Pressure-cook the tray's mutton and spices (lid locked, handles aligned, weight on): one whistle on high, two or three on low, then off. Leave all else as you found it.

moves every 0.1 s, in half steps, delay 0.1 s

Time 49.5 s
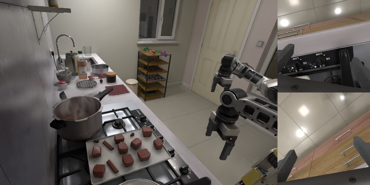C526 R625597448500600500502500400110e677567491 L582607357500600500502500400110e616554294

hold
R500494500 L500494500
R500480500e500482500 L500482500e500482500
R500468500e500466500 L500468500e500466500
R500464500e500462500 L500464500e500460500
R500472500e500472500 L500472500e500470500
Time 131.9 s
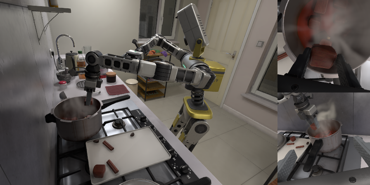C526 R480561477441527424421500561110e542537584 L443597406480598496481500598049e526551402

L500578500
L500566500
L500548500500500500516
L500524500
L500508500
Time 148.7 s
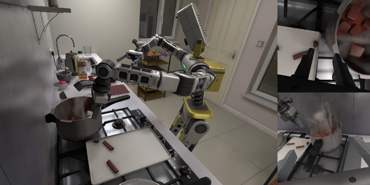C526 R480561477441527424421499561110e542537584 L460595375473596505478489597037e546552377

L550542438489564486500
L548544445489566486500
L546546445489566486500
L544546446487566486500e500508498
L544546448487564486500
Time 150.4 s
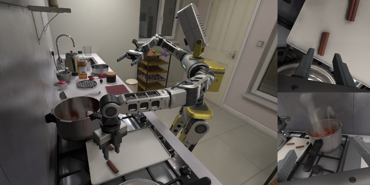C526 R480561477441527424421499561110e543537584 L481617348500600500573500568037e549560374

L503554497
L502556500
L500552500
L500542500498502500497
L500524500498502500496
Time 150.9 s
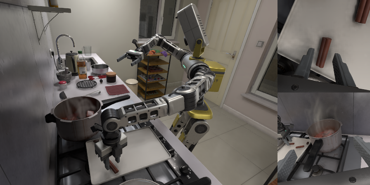C526 R480561477441527424421499561110e543537584 L482631348500600500573500568034e548565374

L500506500500500500500
L500500500500498500497
hold
L500500498500500500497
hold
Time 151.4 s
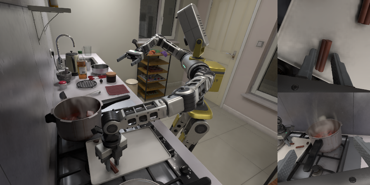C526 R480561477441527424421499561110e543537584 L482632347500600499573500568027e548566374

L500500500500500500497
hold
L500500500500500500497
hold
L500500500500500500497
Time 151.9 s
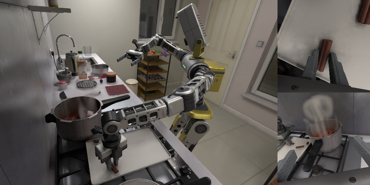C526 R480561477441527424421499561110e543537584 L482632347500600499573500568021e548566374

hold
L500500500500500500497
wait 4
L500480500
L498456502
L491426514503498503500
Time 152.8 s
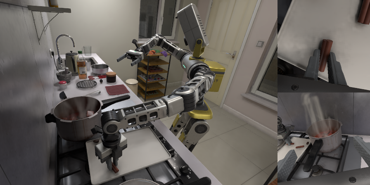C526 R480561477441527424421499561110e543537584 L482629347500600499573500568016e548564374

L482408528506498507500
L466408550508494510500
L453416569511492512500
L447422579513492514500
L445424577514490516500e483466518
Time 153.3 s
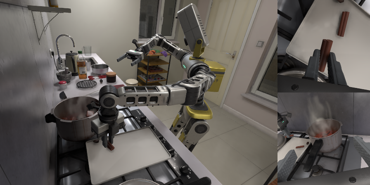C526 R480561477441527424421499561110e543537584 L473606360491599507570501572016e547556375

L443428580512490516500e480468521
L442434584512492516500
L440452591511494514500
L436470593511494512500
L433488596508494510500
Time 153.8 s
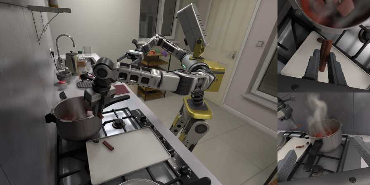C526 R480561477441527424421499561110e543537584 L458589384477596516563502577016e540550383

L431496599508494510500
L433500600508494510500
L433502598508494510500
L438514591508494509500
L447532579506496509500
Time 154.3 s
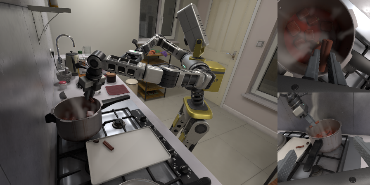C526 R480561477441527424421499561110e543537584 L440588411468592522559501581016e528551398

L466554550
L483572524503498503500
L493582508
L498580500
L500566498
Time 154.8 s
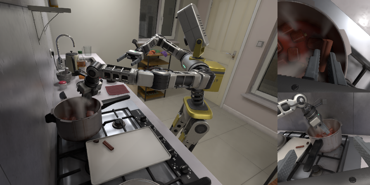C526 R480561477441527424421499561110e543537584 L434606422464590524557500582016e526560400

L500550500500500500516
L500526500
hold
hold
hold
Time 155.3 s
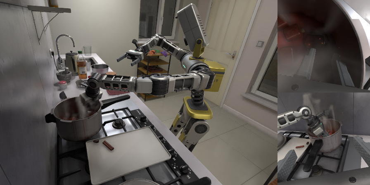C526 R480561477441527424421499561110e543537584 L434615421464590524557500582032e525563400

hold
hold
L500480500
L502452500
L503418495
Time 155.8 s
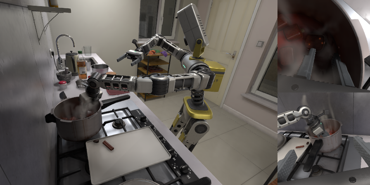C526 R480561477441527424421500561110e543537584 L434612421464590524557500582032e526561400

L512400487498502498500
L535414462495504495500e522450477
L559444430494504491500
L575474410494506489500
L580494405494508489500
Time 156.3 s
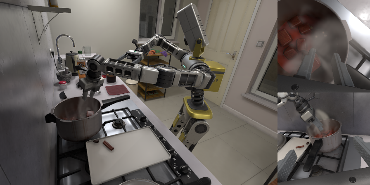C526 R480561477441527424421499561110e542537584 L443592410468592522559501581032e533551390

L582504405493506487500
L580508405493506487505
L575528410492506490500
L569554420494506489500
L556580435494506491500
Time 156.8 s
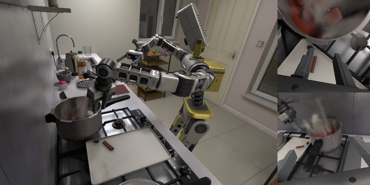C526 R480561477441527424421499561110e542537584 L464596384479596517564501577037e548554375

L541594450496504493500
L530580467497502495500
L520554479
L510526490
L502508498
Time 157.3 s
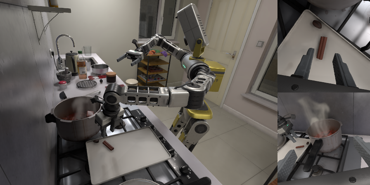C526 R480561477441527424421499561110e542537584 L473615373484598514566500575037e554560370

hold
hold
hold
hold
L498520500
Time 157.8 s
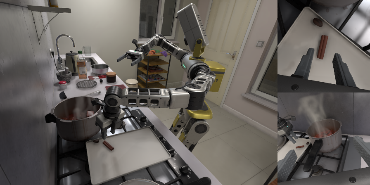C526 R480561477441527424421499561110e542537584 L473615373484598514566500575037e554560370

L498542500498500498500
L498554500
L497554503e493506506
L497550503e493510504
L498538500500500500497e495512503
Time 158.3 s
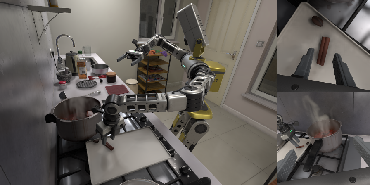C526 R480561477441527424421499561110e543537584 L472627374485598513566500575037e552563371

L500524500500500500496e500506502
hold
L500500502500500500497
hold
L500500500500500500497
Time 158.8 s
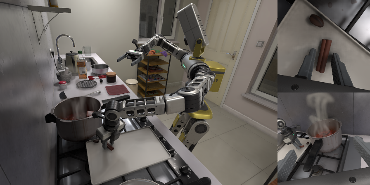C526 R480561477441527424421499561110e542537584 L472631374485598513566500575030e551564372

hold
L500500500500500500497
hold
L500500500500500500497
hold
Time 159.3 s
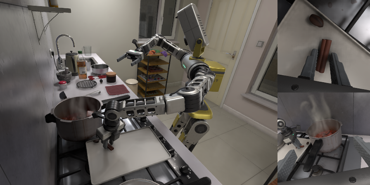C526 R480561477441527424421499561110e542537584 L472631374485598513566500575021e551564372

L500500500500500500497
hold
L500500500500500500497
hold
hold
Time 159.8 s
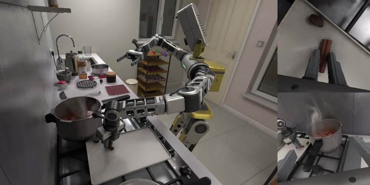C526 R480561477441527424421499561110e542537584 L472631374485598513566500575016e551564372

hold
hold
L500476500
L500448500
L497414503502498502500
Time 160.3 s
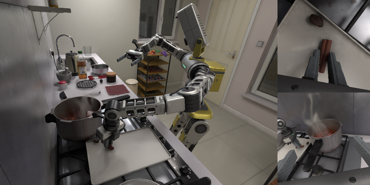C526 R480561477441527424421499561110e542537584 L472628374485598513566500575016e552562371

L493390508502498502500
L488378513503498503500
L480378521503496505500
L464394540506496507500
L446418563506496509500
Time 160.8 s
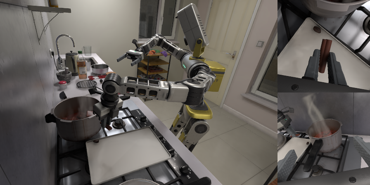C526 R480561477441527424421499561110e542537584 L468597378480597516564501577016e549554374

L430454582506494511500e450474541
L418482595506494511500e443484551
L415496598506494511500e439490560
L417502598508494510500
L418508595508494510500
